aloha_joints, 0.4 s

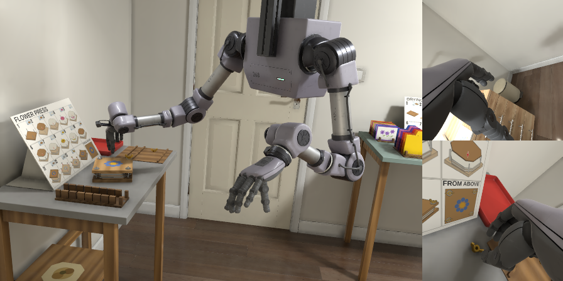R joints 11 31 72 -8 -90 94, 407 -619 57, -4 -2 -100, -21 -98 2, 25, tips 15 27 124, 22 67 125, 5 67 125, -11 40 66, -27 38 59. L joints -14 11 133 0 -69 0, 419 325 180, 23 18 -96, -97 9 -22, 96, tips 15 12 123, 26 -105 124, 5 -106 125, -16 -106 122, -40 -102 103. Torso joints 545. Base. Camera 1037 985 606, -57 -77 -28, -81 58 6
[-0.248, 0.192, 2.329, -0.007, -1.203, -0.002, 1.00, 0.015, 0.012, 0.123, 0.026, -0.105, 0.124, 0.005, -0.106, 0.125, -0.016, -0.106, 0.122, -0.040, -0.102, 0.103, 0.197, 0.534, 1.249, -0.143, -1.567, 1.640, 0.26, 0.015, 0.027, 0.124, 0.022, 0.067, 0.125, 0.005, 0.067, 0.125, -0.011, 0.040, 0.066, -0.027, 0.038, 0.059, 0.545, 0.000, 0.000, 0.000]

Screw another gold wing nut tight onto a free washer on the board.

[-0.248, 0.192, 2.329, -0.006, -1.204, -0.002, 1.00, 0.015, 0.012, 0.123, 0.026, -0.105, 0.124, 0.005, -0.106, 0.125, -0.016, -0.106, 0.122, -0.040, -0.102, 0.103, 0.289, 0.507, 1.118, -0.130, -1.647, 1.850, 0.27, 0.015, 0.027, 0.124, 0.022, 0.067, 0.125, 0.005, 0.067, 0.125, -0.012, 0.040, 0.066, -0.027, 0.038, 0.059, 0.545, 0.000, 0.000, 0.000]
